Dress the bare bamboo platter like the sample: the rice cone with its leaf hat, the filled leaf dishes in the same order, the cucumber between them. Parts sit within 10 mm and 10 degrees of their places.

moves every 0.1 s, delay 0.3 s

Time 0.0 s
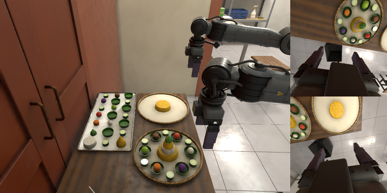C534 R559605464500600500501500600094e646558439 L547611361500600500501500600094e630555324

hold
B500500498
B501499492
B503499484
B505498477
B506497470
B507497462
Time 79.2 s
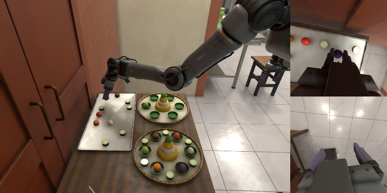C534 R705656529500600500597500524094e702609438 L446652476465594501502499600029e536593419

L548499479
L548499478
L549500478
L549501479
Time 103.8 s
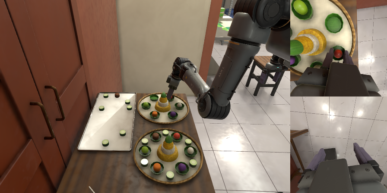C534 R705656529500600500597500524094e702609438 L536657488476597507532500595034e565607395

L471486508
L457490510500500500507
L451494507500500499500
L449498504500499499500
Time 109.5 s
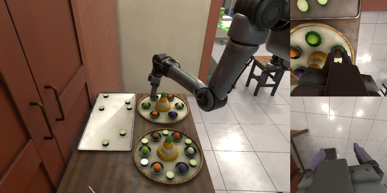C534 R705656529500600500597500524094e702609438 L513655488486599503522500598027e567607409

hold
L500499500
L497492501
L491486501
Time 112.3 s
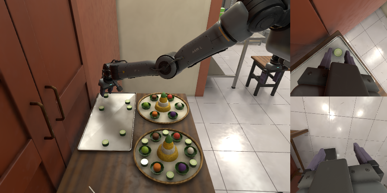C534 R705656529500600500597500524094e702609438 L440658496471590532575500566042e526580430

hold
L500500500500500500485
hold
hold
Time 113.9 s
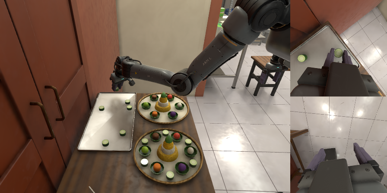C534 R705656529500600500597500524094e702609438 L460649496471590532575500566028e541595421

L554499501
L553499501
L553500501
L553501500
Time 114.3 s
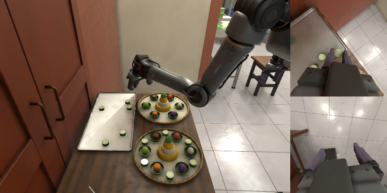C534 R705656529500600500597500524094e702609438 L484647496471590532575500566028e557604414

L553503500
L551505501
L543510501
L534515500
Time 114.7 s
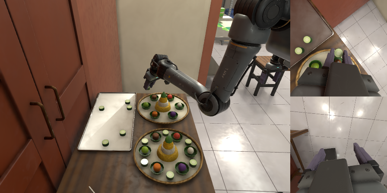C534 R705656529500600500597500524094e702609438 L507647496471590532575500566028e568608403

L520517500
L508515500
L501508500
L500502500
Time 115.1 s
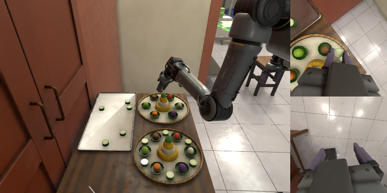C534 R705656529500600500597500524094e702609438 L525653496471590532575501566028e565606391

hold
hold
L500506500
L500512500
L500512500
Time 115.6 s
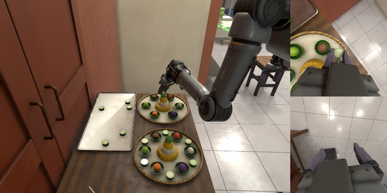C534 R705656529500600500597500524094e702609438 L526655496471590532575500566028e565606391

L500509500500500500505
hold
L500501500
hold
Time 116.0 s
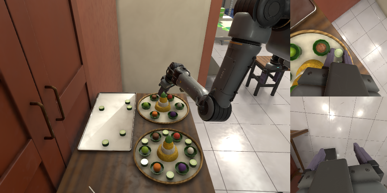C534 R705656529500600500597500524094e702609438 L526659496471590532575500566028e564606391

hold
hold
L500499500
L500491500
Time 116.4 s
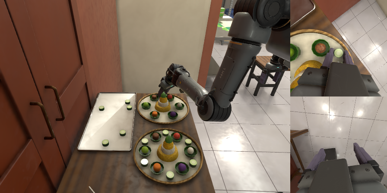C534 R705656529500600500597500524094e702609438 L526660496471590532575500566033e564606391

L497483499
L484478496
L469477493500499500508
L457483489498497497500
L451492486495495494500
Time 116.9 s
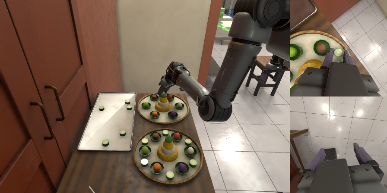C534 R705656529500600500597500524094e702609438 L525656496471590532575500566033e565606391

L450499485493493492500
L450503484492491491500
L450506483491490490500
L451508483490490489500
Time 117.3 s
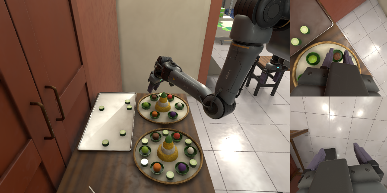C534 R705656529500600500597500524094e702609438 L508649491474592528572499569040e572608402

L456509485490491490500
L463509488491491491500
L476510490493492492500
L488509494494494493500
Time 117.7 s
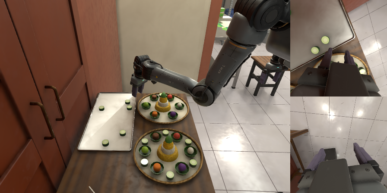C534 R705656529500600500597500524094e702609438 L486652484487598513562498579041e561604419

L496506497496496496500
hold
hold
hold
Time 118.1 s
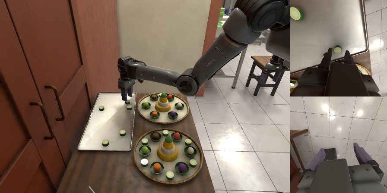C534 R705656529500600500597500524094e702609438 L475656480499600501552500585041e547597426

L500507500
L500512500
L500512500
L500509500
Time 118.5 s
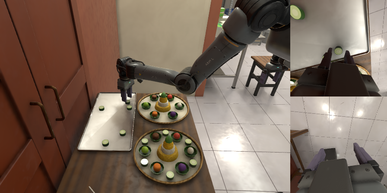C534 R705656529500600500597500524094e702609438 L474657479500600500551500586041e546596426

hold
hold
L500500500501500500485
hold
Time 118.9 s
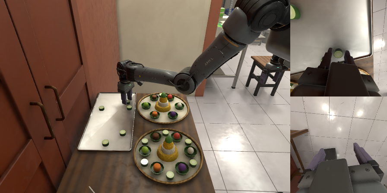C534 R705656529500600500597500524094e702609438 L474661479500600500551500586041e545596426

hold
L500500501
hold
L500500500
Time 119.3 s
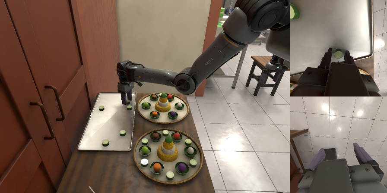C534 R705656529500600500597500524094e702609438 L474662479500600500551500586041e545596425

L500499500
L500494500
L503487500
L514484501
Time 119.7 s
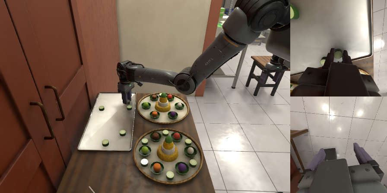C534 R705656529500600500597500524094e702609438 L474662480500600500551500586029e545596425

L526484503
L538490505
L543497505
L539502504
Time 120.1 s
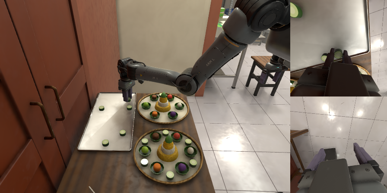C534 R705656529500600500597500524094e702609438 L477657480500600501551500586028e549598425

L532504503
L521504503
L513504502
L506503501
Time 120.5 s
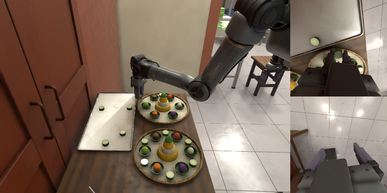C534 R705656529500600500597500524094e702609438 L496655482500600501551500586028e564604421

hold
hold
hold
L500506500
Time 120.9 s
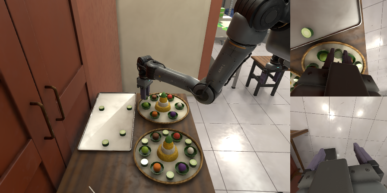C534 R705656529500600500597500524094e702609438 L501656483500600500551500586028e566605420

L500512500
L500512499
L500508499500501500505
L500504500
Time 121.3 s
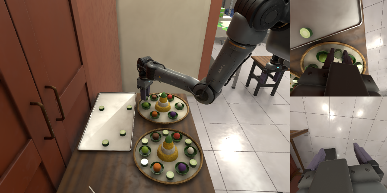C534 R705656529500600500597500524094e702609438 L501658483500600500551500586028e566605420

hold
hold
L500499500
L499493500
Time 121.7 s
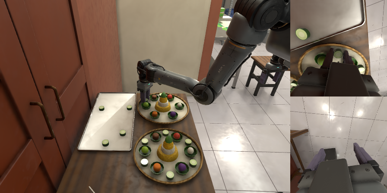C534 R705656529500600500597500524094e702609438 L501661483500600500551500586033e565605420

L495487499
L481486495
L467488490500499500509
L457491486500496501500
L453494486500493502500
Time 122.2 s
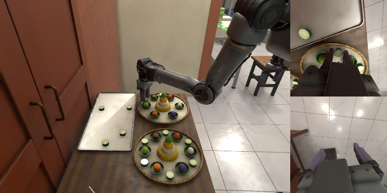C534 R705656529500600500597500524094e702609438 L500658482500600500551500586033e565605420

L452496486500490503500
L452498486501489504500
L452499485501488504500
L452501485501487504500
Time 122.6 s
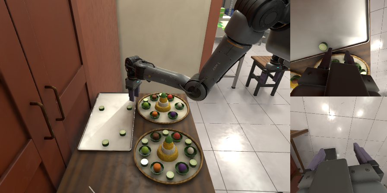C534 R705656529500600500597500524094e702609438 L480654476498600500545500590042e551600423

L452502486501486505500
L453503486501486505500
L458504487501487504500e470477500
L465504490501488504500e474478501
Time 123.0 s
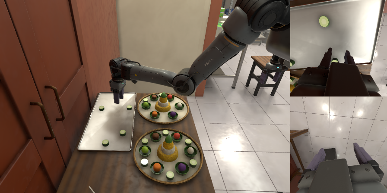C534 R705656529500600500597500524094e702609438 L458654470493600501526501596042e538593423

L476504493501490503500
L486504496501492503500
L494503498
L498501500500499501500
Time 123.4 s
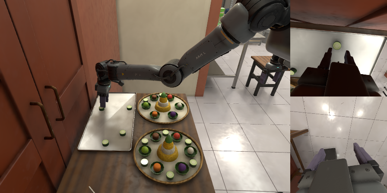C534 R705656529500600500597500524094e702609438 L442656465488599500509501600042e528585423

L499500500
hold
L501500500
hold
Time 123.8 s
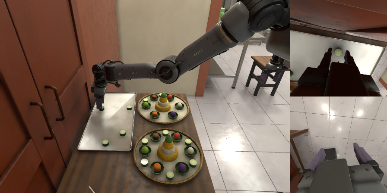C534 R705656529500600500597500524094e702609438 L438657464485599500501500600042e525582424

L500503500
L500509500
L500512500
L500510500
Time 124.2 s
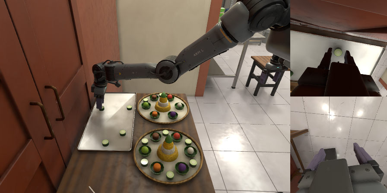C534 R705656529500600500597500524094e702609438 L439657464485599500501500600042e526583424

L500506500
hold
hold
L500500500500500500484
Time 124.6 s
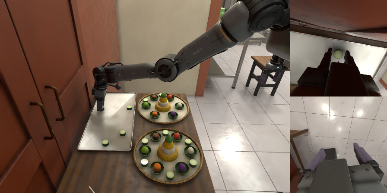C534 R705656529500600500597500524094e702609438 L438661464485599500502500600042e524581425

L500500500
hold
hold
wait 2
L500499500
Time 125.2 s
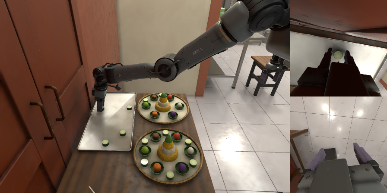C534 R705656529500600500597500524094e702609438 L438662464485599500501500600041e524581425

L501491501
L504484502
L519483507
L537486512
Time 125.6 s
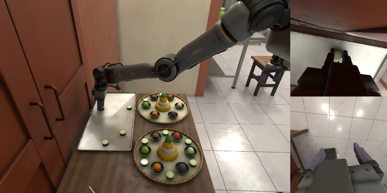C534 R705656529500600500597500524094e702609438 L439661464485599500502500600028e524581425

L549491515
L551494517
L551495518
L551495518
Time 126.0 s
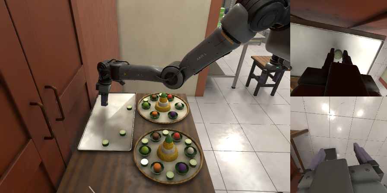C534 R705656529500600500597500524094e702609438 L447654467484599500502500600028e534590422

L552496518
L552497518
L551497517
L550497517
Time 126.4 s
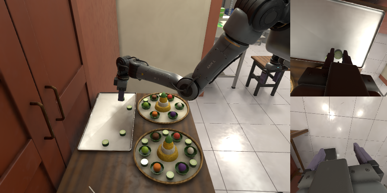C534 R705656529500600500597500524094e702609438 L469651474484599500502500600028e549600418

L551498518
L551499518
L551499518
L551499516
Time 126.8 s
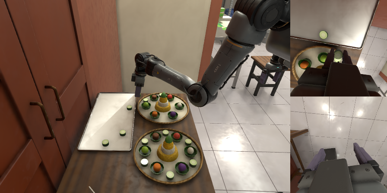C534 R705656529500600500597500524094e702609438 L492650482484599500502500600028e560605413

L552500511
L552501504
L551503493
L548504483e513503473
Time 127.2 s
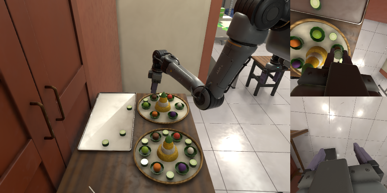C534 R705656529500600500597500524094e702609438 L518649490484599500501500600028e565607408

L542507480e512502472
L535510482e507500475
L522512488e503499483
L510513494e502499491
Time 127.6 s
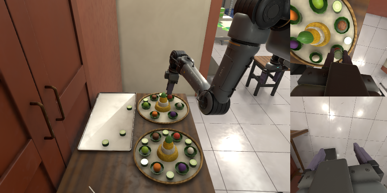C534 R705656529500600500597500524094e702609438 L538650487484599500501500600028e568608400

L504508498
hold
L500500501
hold
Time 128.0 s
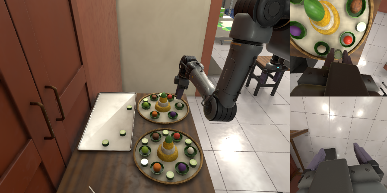C534 R705656529500600500597500524094e702608438 L549655482484599500501500600028e570607392

hold
hold
L500506500
L500512500
L500512499
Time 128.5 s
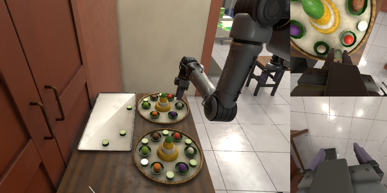C534 R705656529500600500597500524094e702608438 L549656482485599500502500600028e570607392

L500509499500500500505
L500505500
hold
hold
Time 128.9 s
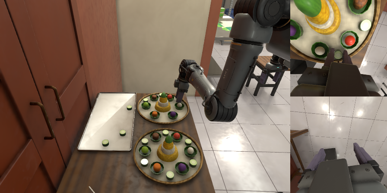C534 R705656529500600500597500524094e702608438 L549660481485599500501500600028e570607392

hold
hold
L500498500
L499491500
L496483502
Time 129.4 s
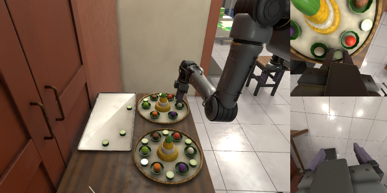C534 R705656529500600500597500524094e702608438 L549661482485599500501500600033e571607392

L485478509
L472478516500499500509
L460484521500497499500
L453492520500494498500
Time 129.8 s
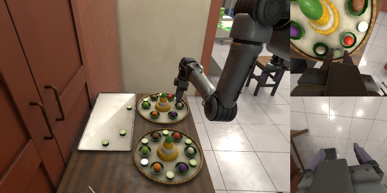C534 R705656529500600500597500524094e702608438 L547656482485599500502500600033e570607392

L450496511501492498500
L448497500501491498500
L449499487501490497500
L451500478501489497500
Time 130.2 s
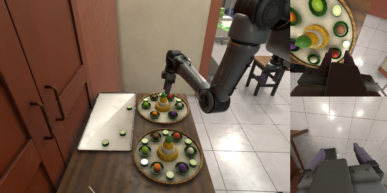C534 R705656529500600500597500524094e702608438 L529650491487599500495500600042e569607405

L454501472500488497500
L455502470500488498500
L455505470501488498500
L456508471501489497500
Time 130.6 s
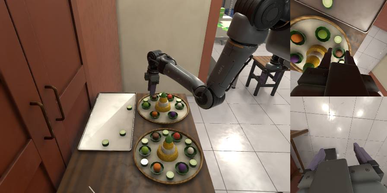C534 R705656529500600500597500524094e702608438 L507650484492600499479499598042e566606412

L460511474501490497500
L466512478500490498500
L477511484500491499500
L486508491500493499500
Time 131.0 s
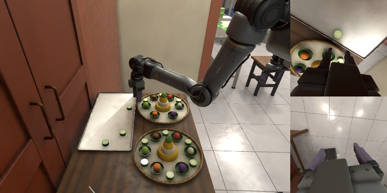C534 R705656529500600500597500524094e702608438 L485653470498600500460499592042e559604416

L494504496
L498500499500499500500
hold
hold
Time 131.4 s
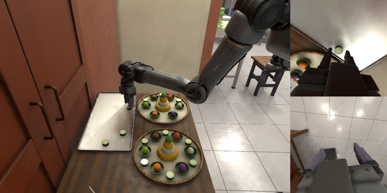C534 R705656529500600500597500524094e702608438 L478657465500600500451500587042e555602418

L500507500
L499512500
L500512500
L500509500
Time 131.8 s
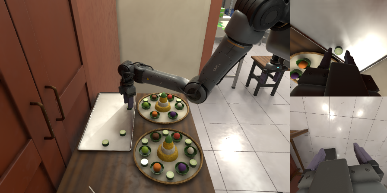C534 R705656529500600500597500524094e702608438 L478657465500600500451500587042e555602418

hold
hold
L500500500500500500484
hold
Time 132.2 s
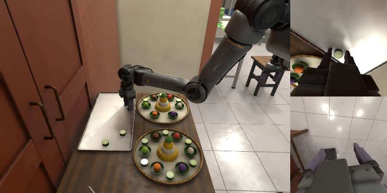C534 R705656529500600500597500524094e702608438 L478662465500600500451500587042e555602419

hold
hold
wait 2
L500498500
L500491500
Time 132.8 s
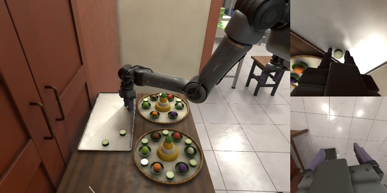C534 R705656529500600500597500524094e702608438 L478662465500600500451500587030e555602419

L504483498
L520482490
L537487481
L545496478500500500500
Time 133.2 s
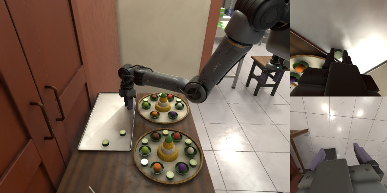C534 R705656529500600500597500524094e702608438 L478660465500600500451500587028e555602418

L541502480
L529505486
L517505491
L508503496
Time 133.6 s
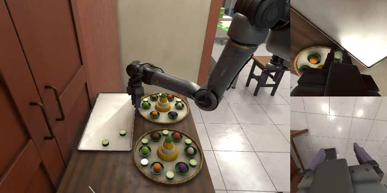C534 R705656529500600500597500524094e702608438 L494654457499600500451500587028e571608406

hold
hold
hold
L500506500
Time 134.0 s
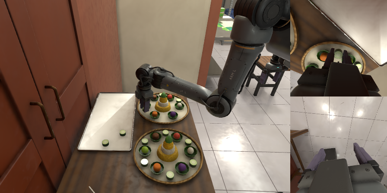C534 R705656529500600500597500524094e702608438 L500656454500600500451500587028e575608403

L500512500
L500512500
L500509500500500500505
L500505500
